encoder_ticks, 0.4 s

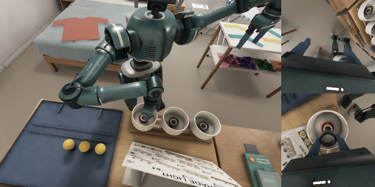R joints 80 52 -76 124 -92 99 -157, 370 -191 146, 0 -1 -100, -75 67 -1, 51. L joints 149 62 -112 102 -57 115 -139, 351 332 401, 0 0 -100, 0 -100 0, 110. Torso joints 435. Base. Camera 609 -397 736, -50 31 -81, 45 89 7
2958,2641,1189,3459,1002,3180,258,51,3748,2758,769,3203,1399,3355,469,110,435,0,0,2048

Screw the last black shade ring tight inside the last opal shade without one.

2905,2671,1161,3483,941,3134,250,41,3748,2759,769,3203,1398,3355,469,110,435,0,0,2048
